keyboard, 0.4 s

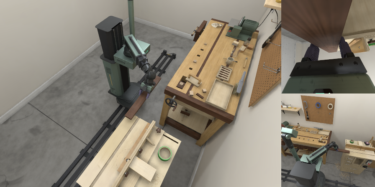R 23 1047 743, -29 84 -46, 85 0 -53, 60. Base. Camera 1116, -1 81 59, 100 1 0

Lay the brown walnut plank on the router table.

> a43 s75 x10
